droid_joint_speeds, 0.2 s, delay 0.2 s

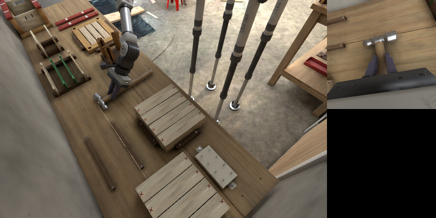R joints 59 91 -114 118 -145 54 81, 793 -14 20, 66 2 -75, 4 -100 0, 23. Torso joints 653. Base. Camera 873 578 686, -28 -47 -84, -80 60 -7

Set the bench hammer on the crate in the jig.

[0.05, 0.41, 0.28, 0.14, 0.50, 0.00, -0.08, 1.00, -0.001, 0.000, 0.000, 0.00]
